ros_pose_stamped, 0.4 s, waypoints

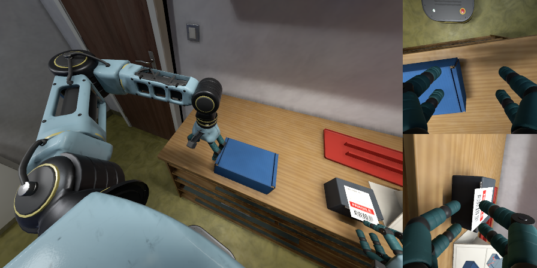R 446 -373 904, 83 30 -48, 45 16 88, 24, tips 19 -20 131, 19 20 131, -19 20 131, -19 -20 131. L 361 187 1010, 1 0 -100, -2 100 0, 77, tips 19 46 131, 19 -46 131, -19 -46 131, -19 47 131. Base. Camera 117 42 1418, 54 36 -76, 56 -83 0
right_pose: {position: {x: 0.4457, y: -0.3728, z: 0.9038}, orientation: {x: 0.495, y: 0.703, z: 0.419, w: 0.292}}
right_gripper: {position: 0.0241}
right_thumb: {thumb_x: 0.0185, thumb_y: -0.0202, thumb_z: 0.1311}
right_index: {index_x: 0.0186, index_y: 0.0201, index_z: 0.1313}
right_middle: {middle_x: -0.0186, middle_y: 0.0201, middle_z: 0.1311}
right_ring: {ring_x: -0.0186, ring_y: -0.0203, ring_z: 0.1310}
left_pose: {position: {x: 0.3614, y: 0.1873, z: 1.0097}, orientation: {x: -0.009, y: 1.000, z: 0.001, w: 0.003}}
left_gripper: {position: 0.0765}
left_thumb: {thumb_x: 0.0188, thumb_y: 0.0465, thumb_z: 0.1314}
left_index: {index_x: 0.0186, index_y: -0.0462, index_z: 0.1310}
left_middle: {middle_x: -0.0186, middle_y: -0.0464, middle_z: 0.1309}
left_ring: {ring_x: -0.0186, ring_y: 0.0465, ring_z: 0.1310}
base: {forward: 0.0000, left: 0.0000, turn_left: 0.000}

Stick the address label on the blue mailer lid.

right_pose: {position: {x: 0.4751, y: -0.3657, z: 0.8987}, orientation: {x: 0.498, y: 0.707, z: 0.412, w: 0.288}}
right_gripper: {position: 0.0243}
right_thumb: {thumb_x: 0.0185, thumb_y: -0.0197, thumb_z: 0.1315}
right_index: {index_x: 0.0186, index_y: 0.0200, index_z: 0.1314}
right_middle: {middle_x: -0.0186, middle_y: 0.0200, middle_z: 0.1312}
right_ring: {ring_x: -0.0186, ring_y: -0.0202, ring_z: 0.1313}
left_pose: {position: {x: 0.3608, y: 0.1882, z: 1.0098}, orientation: {x: -0.009, y: 1.000, z: 0.000, w: 0.003}}
left_thumb: {thumb_x: 0.0188, thumb_y: 0.0471, thumb_z: 0.1314}
left_index: {index_x: 0.0186, index_y: -0.0456, index_z: 0.1316}
left_middle: {middle_x: -0.0186, middle_y: -0.0465, middle_z: 0.1309}
left_ring: {ring_x: -0.0186, ring_y: 0.0471, ring_z: 0.1313}
base: {forward: 0.0004, left: 0.0007, turn_left: -0.001}
